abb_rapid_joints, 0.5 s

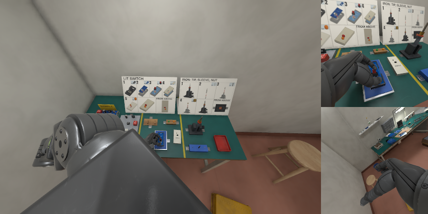R joints 15 129 14 130 75 -69 172, 459 -348 664, 91 16 -37, 7 -97 -25, 81, tips 13 -10 103, 18 89 104, 3 90 105, -11 90 102, -24 88 86. L joints -44 40 -17 118 -46 -33 141, 289 247 71, 48 -49 -73, -68 -73 4, 12, tips 13 -22 104, 13 -58 106, 5 -37 63, -8 -33 55, -18 -32 50. Torso joints 883. Base. Head 45 51. Camera 104 53 747, 44 45 -78, 71 -70 0
T_ROB_R: MoveAbsJ [15.3,128.7,13.5,130.5,75.0,-69.2,171.7], vmax, fine, tool0;
T_ROB_R: g_MoveTo 80.6;
T_ROB_R: Set_thumb [12.5,-10.4,103.3];
T_ROB_R: Set_index [17.8,89.0,104.3];
T_ROB_R: Set_middle [3.3,89.6,105.3];
T_ROB_R: Set_ring [-10.6,89.9,102.2];
T_ROB_R: Set_little [-23.7,87.8,85.8];
T_ROB_L: MoveAbsJ [-44.4,39.5,-16.5,118.0,-46.3,-32.9,140.8], vmax, fine, tool0;
T_ROB_L: g_MoveTo 12.3;
T_ROB_L: Set_thumb [12.5,-22.3,104.4];
T_ROB_L: Set_index [12.7,-57.9,105.5];
T_ROB_L: Set_middle [5.5,-36.5,62.6];
T_ROB_L: Set_ring [-8.0,-33.4,55.4];
T_ROB_L: Set_little [-18.2,-32.5,49.7];
Set_torso [882.7];
Set_base [0.0,0.0,0.0];
Set_head [45.3,50.9];

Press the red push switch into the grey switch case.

T_ROB_R: MoveAbsJ [15.2,128.7,13.5,130.6,74.9,-69.2,171.9], vmax, fine, tool0;
T_ROB_L: MoveAbsJ [-43.6,48.9,-16.5,116.6,-44.9,-23.2,141.6], vmax, fine, tool0;
T_ROB_L: g_MoveTo 11.9;
T_ROB_L: Set_thumb [12.5,-22.4,104.4];
T_ROB_L: Set_index [12.8,-56.7,105.5];
T_ROB_L: Set_middle [5.4,-36.9,61.9];
T_ROB_L: Set_ring [-8.0,-33.3,55.4];
T_ROB_L: Set_little [-18.1,-32.5,49.8];
Set_base [-0.2,0.1,0.0];
